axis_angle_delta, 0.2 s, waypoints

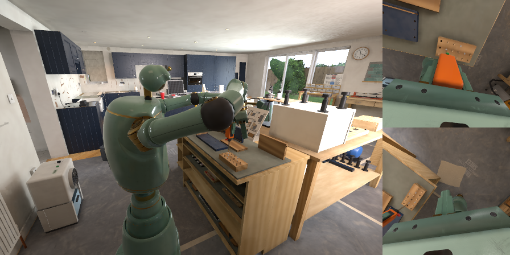R 496 -222 1163, 23 -11 -97, -43 -91 1, 0. L 558 71 1077, 0 -1 -100, 26 -97 1, 42. Base. Camera 142 -837 1431, 17 93 -32, 98 -18 -1

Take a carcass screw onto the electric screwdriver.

right position: 0.0 0.0 0.0
left position: 0.0 0.0 0.0; rotation: -1.00 -0.06 -0.07 0.1; gripper: 3.2
base: 0.0 0.0 0.0
